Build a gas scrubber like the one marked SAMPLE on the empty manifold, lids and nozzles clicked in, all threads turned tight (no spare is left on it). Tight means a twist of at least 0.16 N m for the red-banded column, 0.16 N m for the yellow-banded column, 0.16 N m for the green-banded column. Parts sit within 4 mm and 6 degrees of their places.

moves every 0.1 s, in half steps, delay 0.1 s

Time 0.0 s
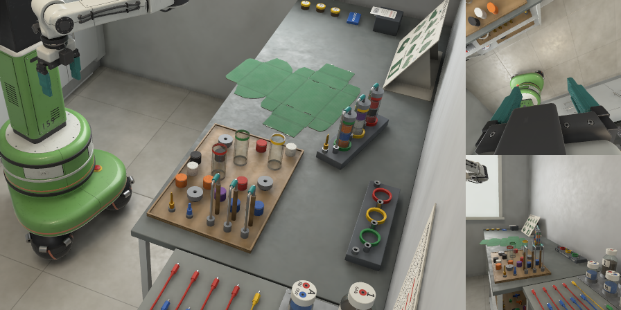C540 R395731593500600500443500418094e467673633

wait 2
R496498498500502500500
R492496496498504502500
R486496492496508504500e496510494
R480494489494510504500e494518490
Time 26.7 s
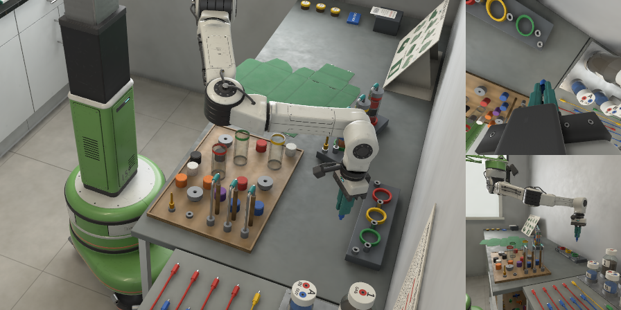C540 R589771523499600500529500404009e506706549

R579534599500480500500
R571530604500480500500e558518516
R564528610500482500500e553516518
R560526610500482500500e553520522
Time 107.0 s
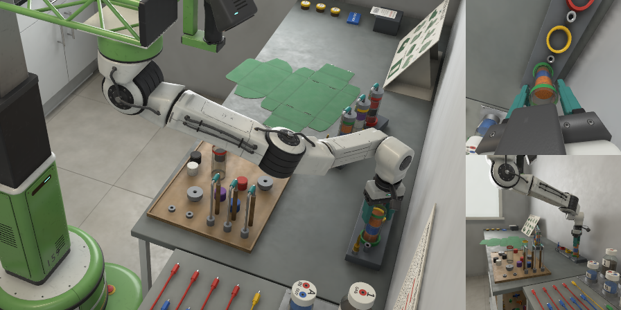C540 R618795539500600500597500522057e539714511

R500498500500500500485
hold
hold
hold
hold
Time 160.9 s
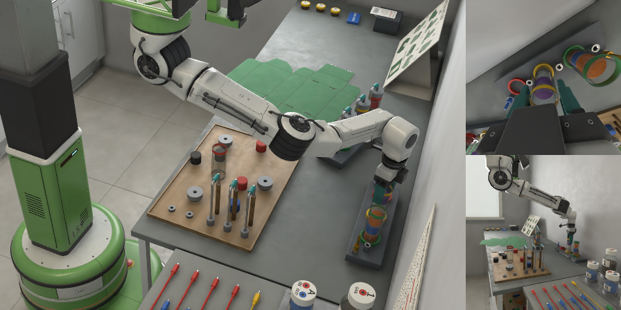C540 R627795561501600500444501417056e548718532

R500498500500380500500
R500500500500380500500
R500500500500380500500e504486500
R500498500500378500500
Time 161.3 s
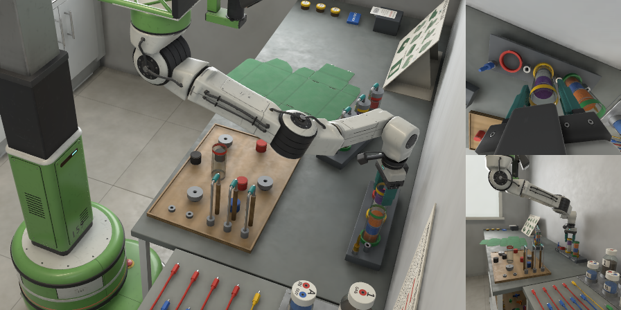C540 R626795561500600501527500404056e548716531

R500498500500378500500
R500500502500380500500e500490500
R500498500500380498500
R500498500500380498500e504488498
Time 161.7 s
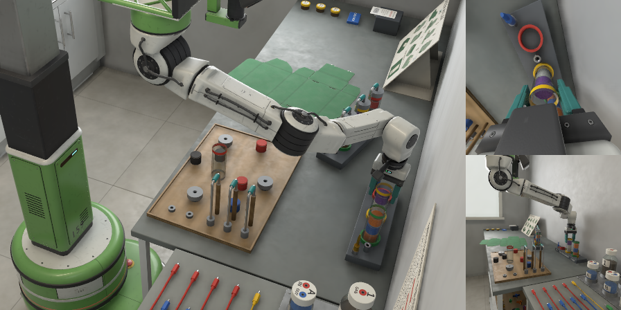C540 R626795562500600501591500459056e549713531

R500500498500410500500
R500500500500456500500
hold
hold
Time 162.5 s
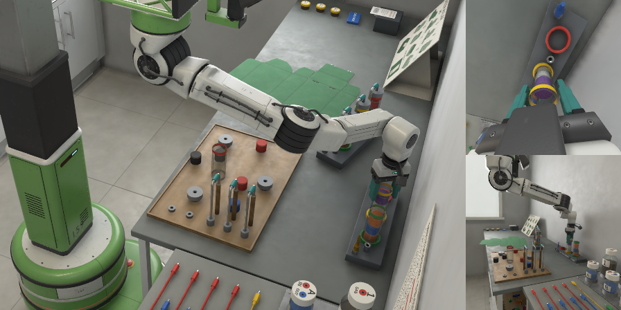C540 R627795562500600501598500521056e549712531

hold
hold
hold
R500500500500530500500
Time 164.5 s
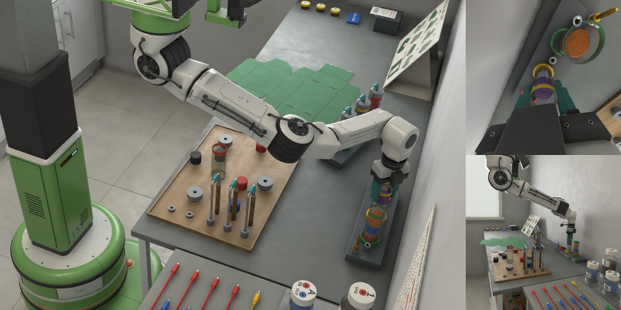C540 R626795561500600500404500471046e547720532

hold
R500500500502500500510
hold
hold
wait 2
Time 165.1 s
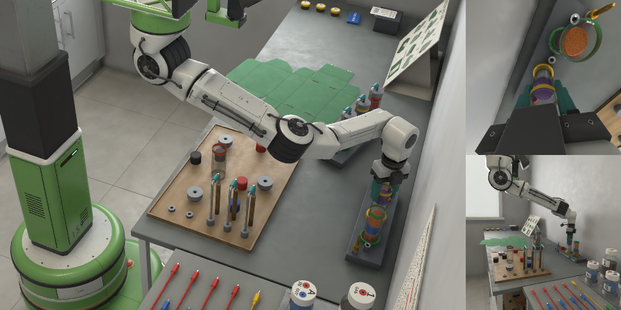C540 R626795561500600500404500472050e547720532

hold
R500498500500488500500
R500498500500446500500e504488498
R500498500500404500500
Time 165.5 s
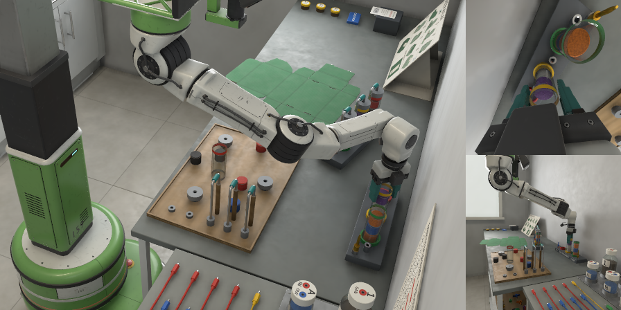C540 R627795561500600500406500465056e547720532

R498498500500384500500
R498500502500380500500e502486496
R500500500500380500500
R500498500500380500500e506486500
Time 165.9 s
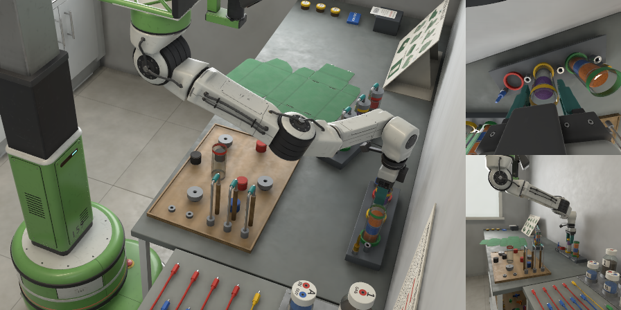C540 R626795562500600500463500407056e548718532

R500500500500380500500
R500498500500378498500e504486496
R500498500500378500500
R500498500500380500500e504486500
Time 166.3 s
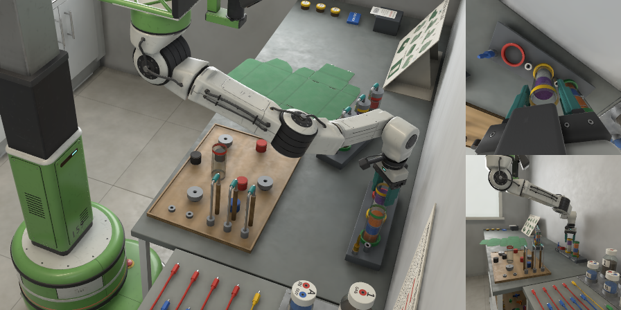C540 R627795562500600500548500412056e548715531

R500500500500380500500
R498500500500380500500
R498500500500380500500e500490498
R500500500500390500500
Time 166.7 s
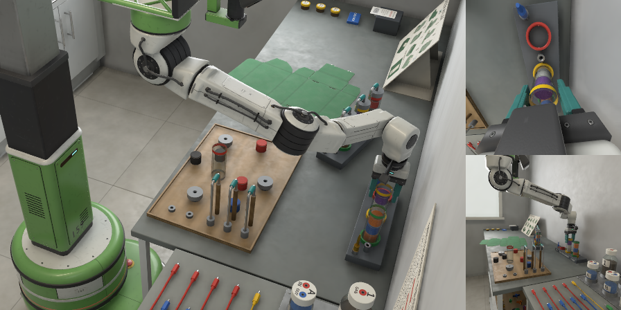C540 R626795562500600500598500480056e549713532

R500498500500432498500
hold
hold
hold
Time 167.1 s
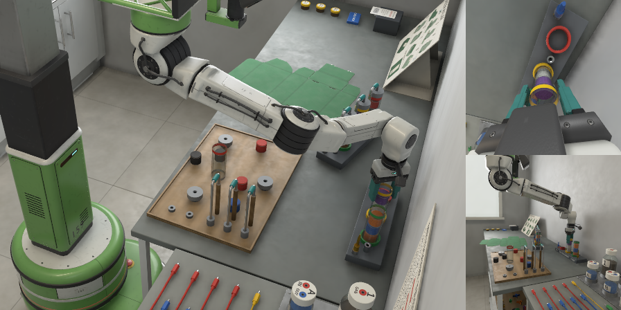C540 R626795562501600500598499521056e549712531

R500498500500500500486
hold
hold
R500500500
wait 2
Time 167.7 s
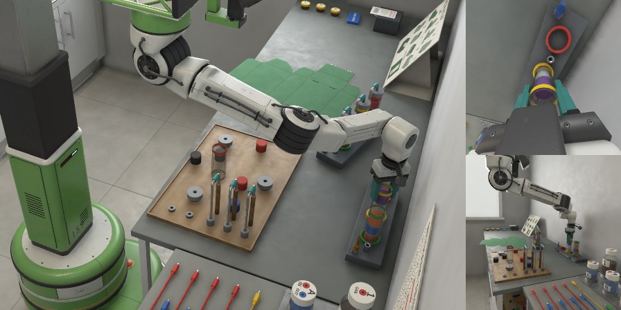C540 R626795562500600500598499521047e549712531

R500500500500512500500
R500500500500554500500e502500502
R500500500500598502500
R500500500500618502500e500504504
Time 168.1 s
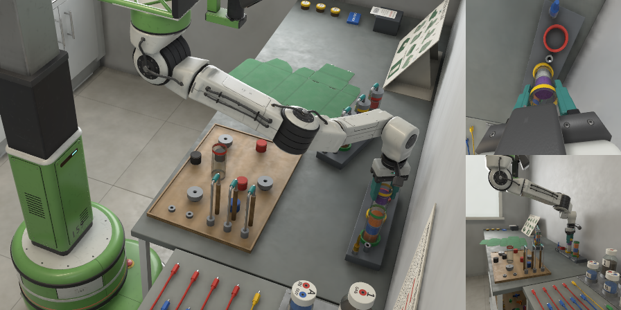C540 R626795562500600500600500505046e549712531

R500500500500622502500
R500500500502624502500
R500500500502624500500e498510500
R500500500502622500500
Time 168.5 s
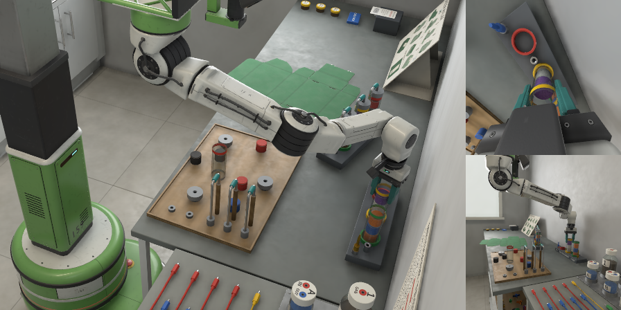C540 R626795561500600500568500427046e549714531

R500500500502622500500
R500500500502624500500e498512502
R500500500502624500500
R500500502502622500500
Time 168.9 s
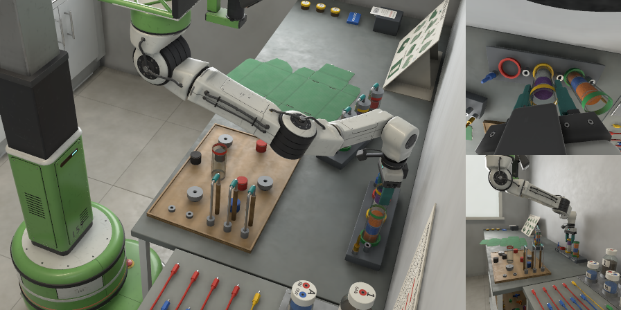C540 R626795561500600500485500401046e548716532

R500500502502620500500e496512502
R500500502502610500500
R500500500502596500500
R500500500502580500500e496510500
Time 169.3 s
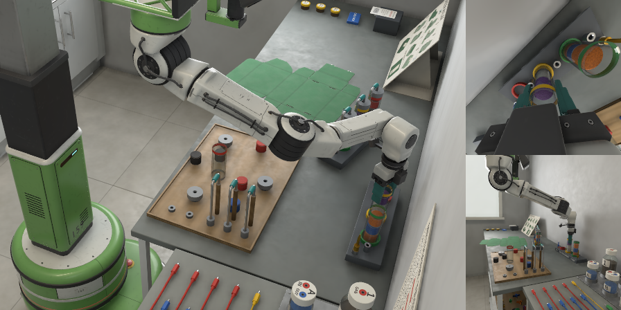C540 R626795561500600500416500446046e547719532

R500500500502568500500
R500500500502558500500
R500500500502548500500
R500500502500528500500
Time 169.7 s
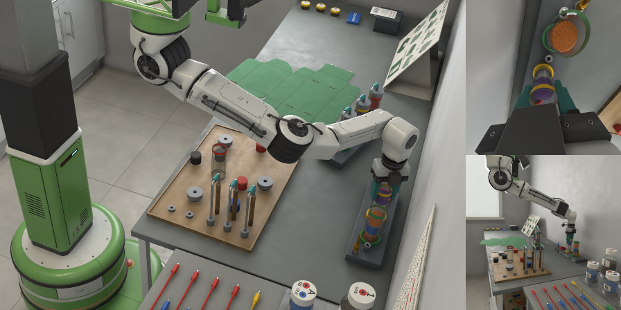C540 R626795561500600500400500495046e547721533

hold
hold
R500500500500500500510
hold
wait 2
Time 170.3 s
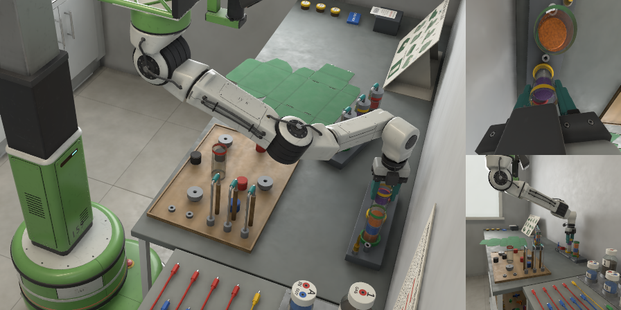C540 R626795561500600500400500507046e547722533

hold
hold
hold
R500486500
R500464500e500480486
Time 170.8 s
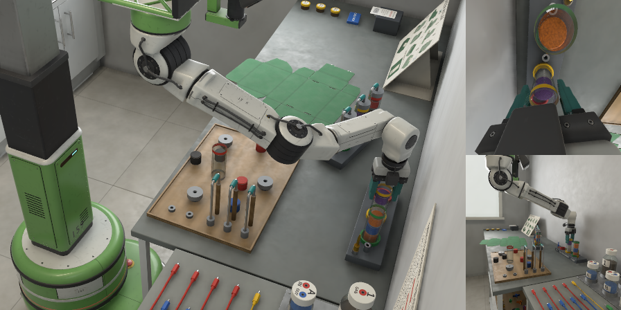C540 R626795562500600500400500507056e547722533

R492440508500496500500e499472474
R477426521500490500500e491472464
R453434544500476500500e487482462
R428456568500460500500e483494463
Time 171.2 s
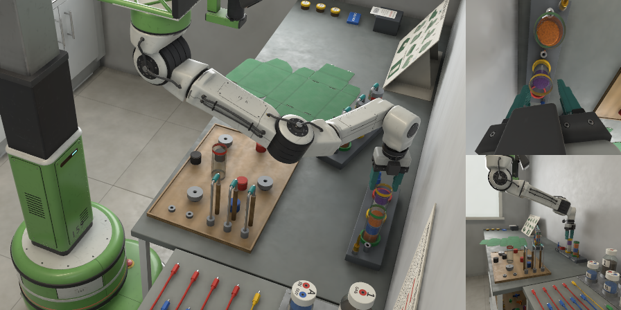C540 R624785564500600500400500503056e546717528

R413478583500448500500e485504473
R409490589500440502500e488506486
R409496587500436502500e494506496
R411500585500432502500e500506504
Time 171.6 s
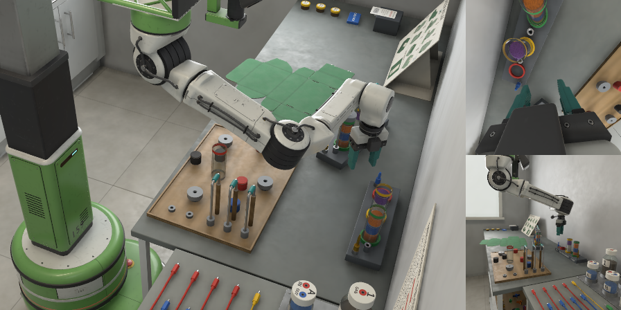C540 R608778579501600500405501469056e543717522

R415506581500432502500e504506510
R417510579502432502500e507504516
R419514577502432502500e509504520
R419516577500434500500e513506528
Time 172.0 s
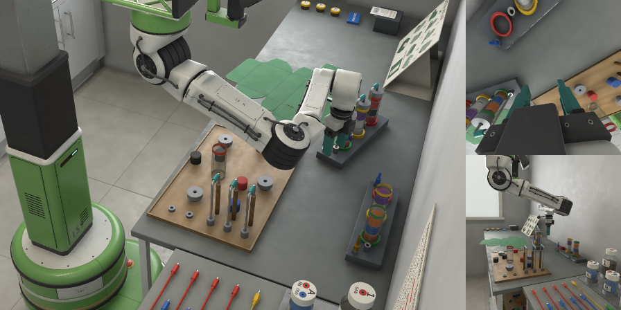C540 R590779597500600500431500428056e544718524

R419522577500434500500e515508535
R419526577500434500500e517508543
R417530579500434502500e516512549
R415536581500434502500e518514559
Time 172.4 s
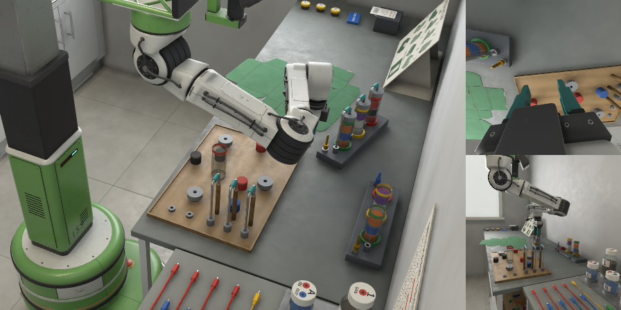C540 R573784613500600500473500404056e547719531

R415542581500438500500e516518567
R415548581500442500500e512524572
R419554577502450500500e508526574
R428558570502458500500
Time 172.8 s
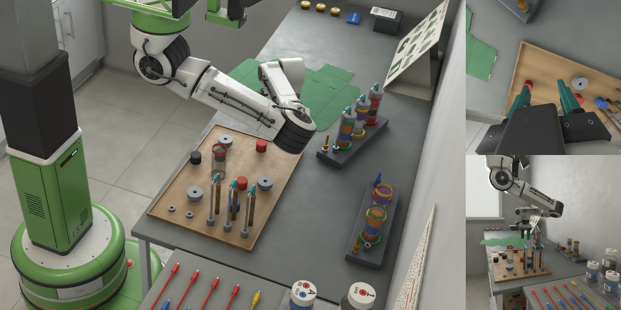C540 R555792630500600500519500402056e550723545

R444558552500470500500
R465554533500482500500
R483542515
R496524506
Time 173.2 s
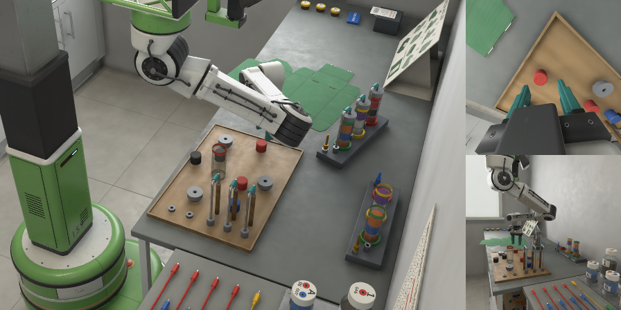C540 R543805641500600500542500409056e549730558

R500512502
R500506500
R500504498
hold
